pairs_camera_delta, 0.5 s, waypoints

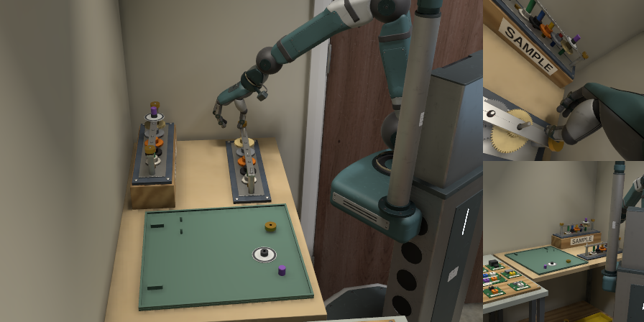R -30 -114 1722, 3 78 62, -98 -8 16, 32, tips 23 22 125, 24 69 125, 7 69 125. Base. Camera 1641, 0 -87 -49

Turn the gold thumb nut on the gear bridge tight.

position x=+10 y=-12 z=+22 rotation rx=+0.2 ry=+2.1 rz=+1.6 grip=-6 thumb thumb_x=-14 thumb_y=+5 thumb_z=-1 index index_x=+0 index_y=+0 index_z=+0 middle middle_x=+0 middle_y=+0 middle_z=+0 | base forward=+0 left=+0 turn_left=+0.0
